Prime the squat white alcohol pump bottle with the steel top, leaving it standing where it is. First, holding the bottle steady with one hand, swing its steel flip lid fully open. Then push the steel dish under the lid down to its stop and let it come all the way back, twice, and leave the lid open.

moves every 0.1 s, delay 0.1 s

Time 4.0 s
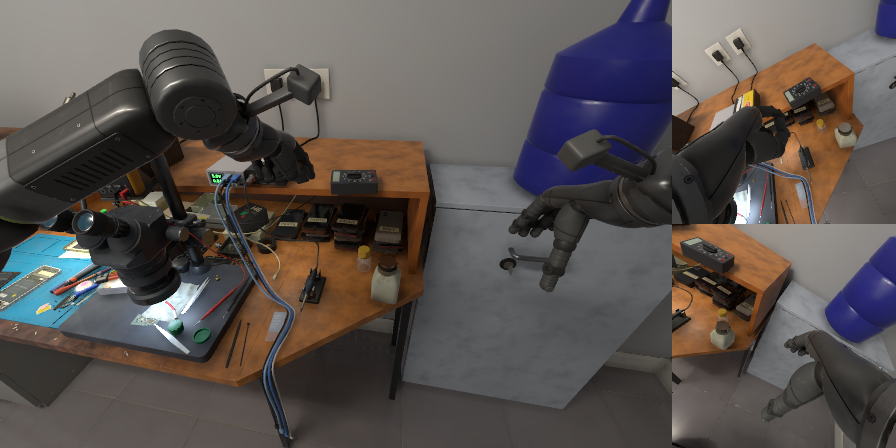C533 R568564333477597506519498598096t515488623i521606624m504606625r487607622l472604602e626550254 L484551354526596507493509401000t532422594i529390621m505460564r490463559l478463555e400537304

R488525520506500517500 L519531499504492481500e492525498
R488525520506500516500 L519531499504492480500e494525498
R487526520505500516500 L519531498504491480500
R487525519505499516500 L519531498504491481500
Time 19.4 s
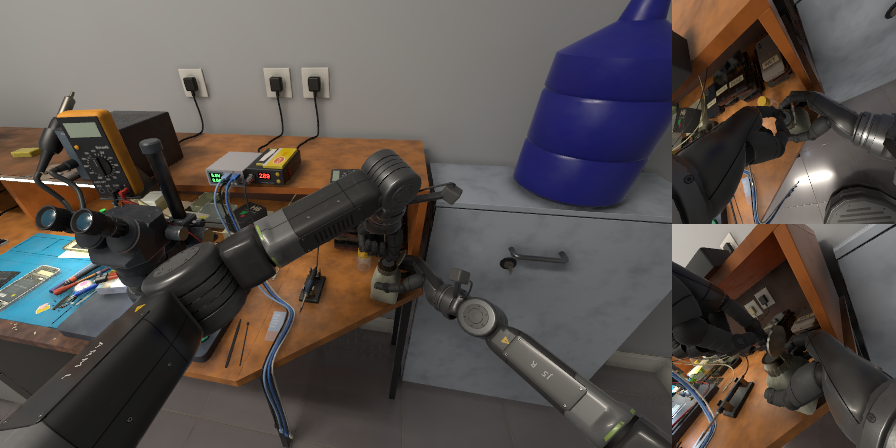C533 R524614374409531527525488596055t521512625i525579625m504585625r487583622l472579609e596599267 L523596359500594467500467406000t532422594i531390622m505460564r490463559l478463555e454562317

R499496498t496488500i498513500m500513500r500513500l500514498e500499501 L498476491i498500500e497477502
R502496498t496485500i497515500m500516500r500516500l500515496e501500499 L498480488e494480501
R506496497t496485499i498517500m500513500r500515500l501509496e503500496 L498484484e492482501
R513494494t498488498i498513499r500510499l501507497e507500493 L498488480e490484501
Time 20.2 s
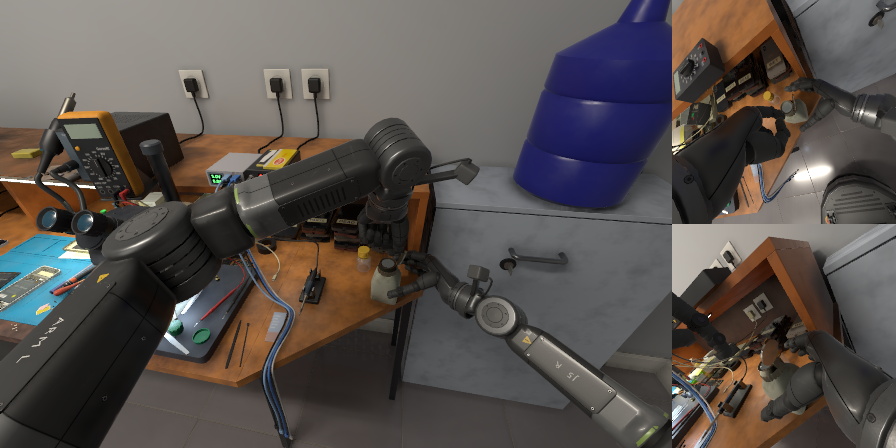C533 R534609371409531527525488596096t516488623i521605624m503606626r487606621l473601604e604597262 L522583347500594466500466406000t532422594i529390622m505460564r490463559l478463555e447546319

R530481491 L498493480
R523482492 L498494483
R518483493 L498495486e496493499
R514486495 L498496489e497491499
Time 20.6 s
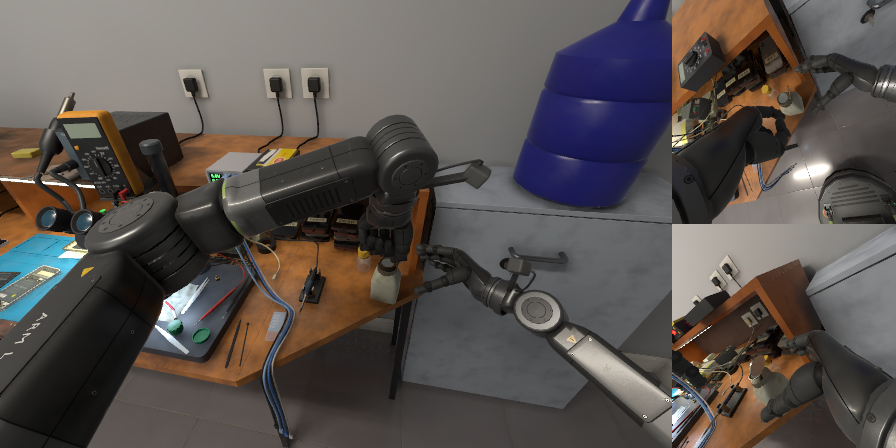C533 R545602367409531527525488596096t515487623i521605624m503606626r487607621l473601604e610594257 L521580340500594466500466406000t532422594i529390622m505460564r490463559l478463555e445544318

R509489496 L499497492e498491499
R505493497 L499499495e500496500
R502496498 L499499497e500497500
hold
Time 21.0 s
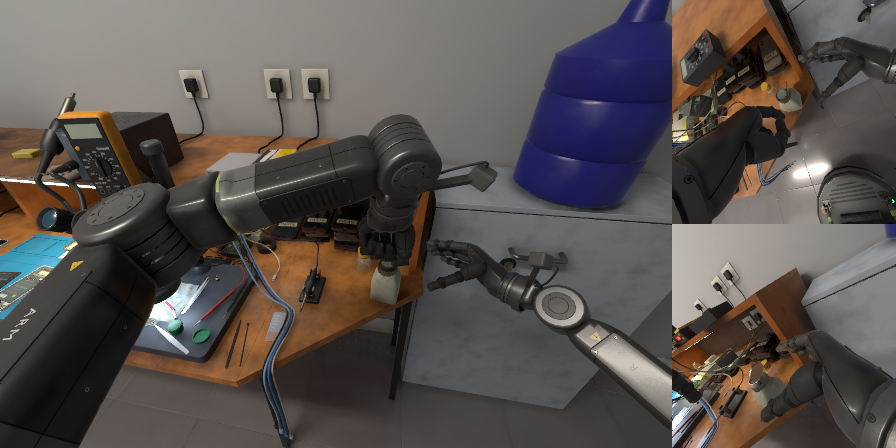C533 R549599366409531527525488596096t515487623i521605624m503606626r487607621l473601604e612592256 L521579337500594466500466406000t532422594i529390622m505460564r490463559l478463555e444541318

hold
hold
hold
hold
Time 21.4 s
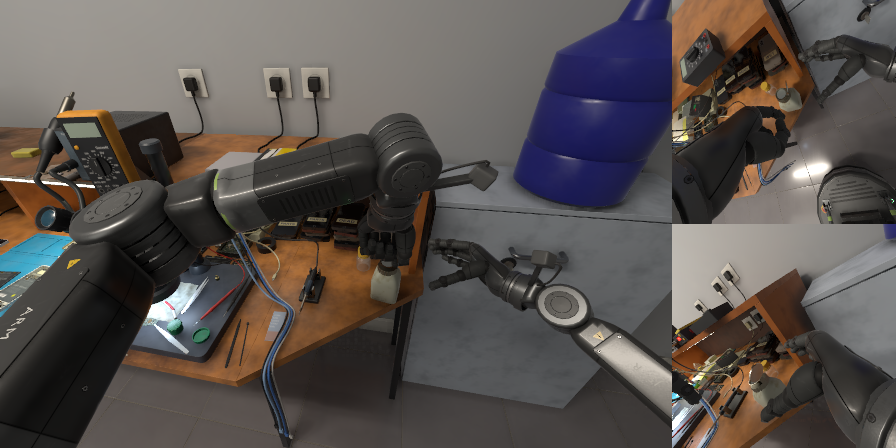C533 R549599366409531527525488596096t515487623i521605624m503606626r487607621l473601604e612592255 L521579337500594466500466406000t532422594i529390622m505460564r490463559l478463555e444541318

L499499499
R498500500 L498498497
hold
hold
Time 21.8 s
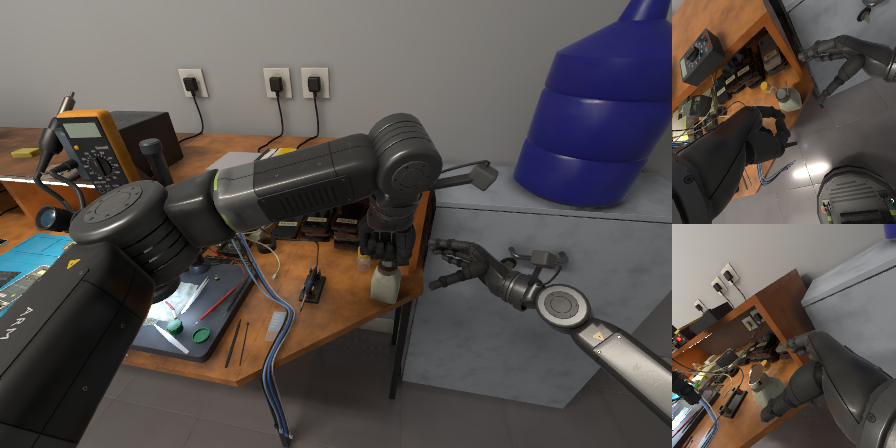C533 R549599366409531527525488596096t515487623i521605624m503606626r487607621l473601604e612592256 L521579337500594466500466406000t532422594i529390622m505460564r490463559l478463555e444541318

hold
hold
hold
hold
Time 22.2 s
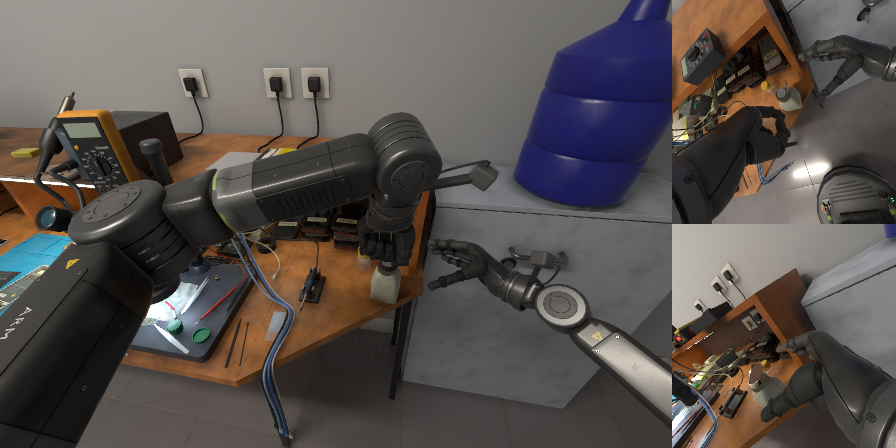C533 R549599366409531527525488596096t515487623i521605624m503606626r487607621l473601604e612592256 L521579336500594466500466406000t532422594i529390622m505460564r490463559l478463555e444541318

hold
hold
hold
hold
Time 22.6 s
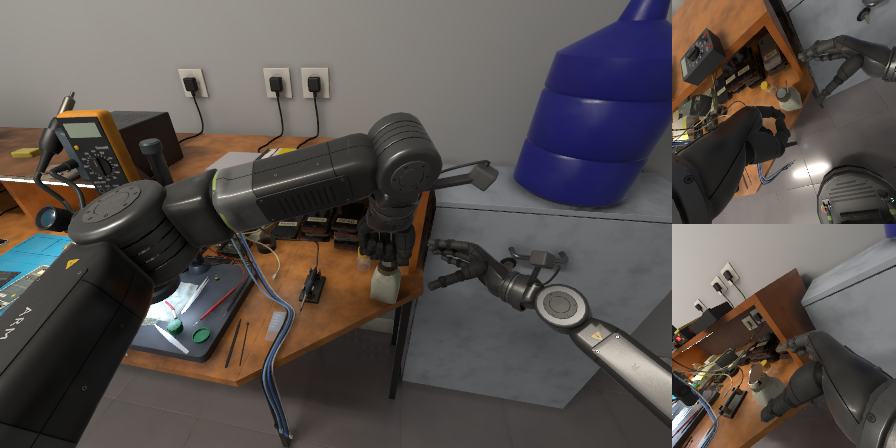C533 R549599366409531527525488596096t515487623i521605624m503606626r487607621l473601604e612592256 L521579337500594466500466406000t532422594i529390622m505460564r490463559l478463555e444541318

hold
hold
hold
hold
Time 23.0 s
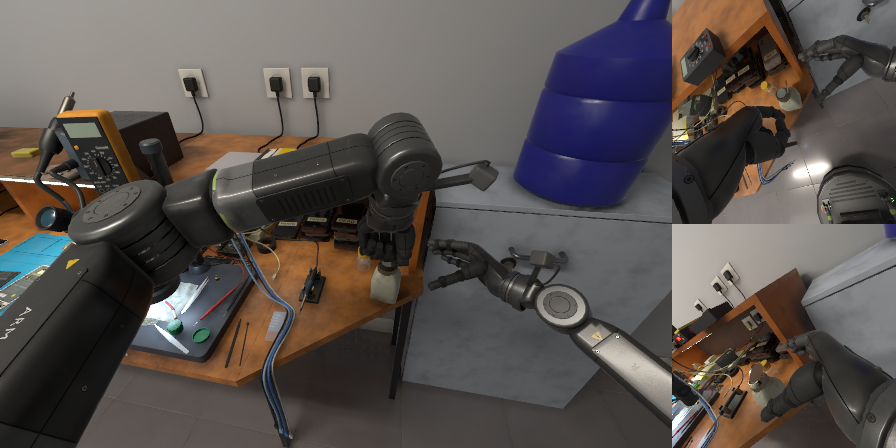C533 R549599366409531527525488596096t515487623i521605624m503606626r487607621l473601604e612592256 L521579337500594466500466406000t532422594i529390622m505460564r490463559l478463555e444541318

hold
hold
hold
hold
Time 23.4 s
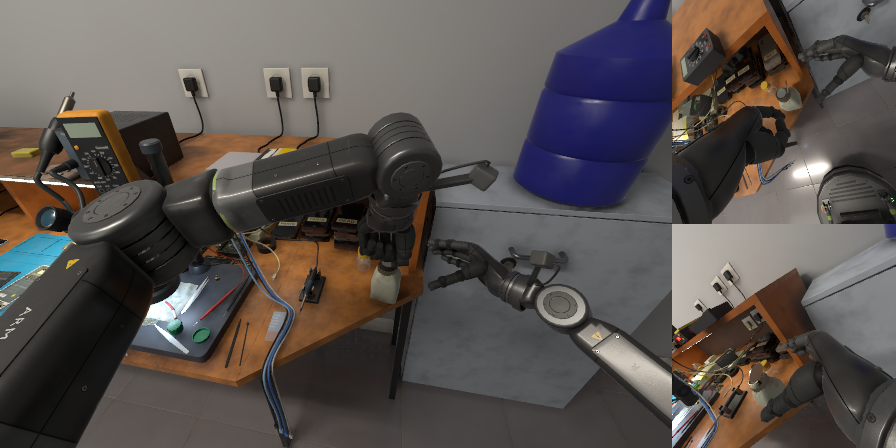C533 R549599366409531527525488596096t515487623i521605624m503606626r487607621l473601604e612592256 L521579336500594466500466406000t532422594i529390622m505460564r490463559l478463555e444541318

done
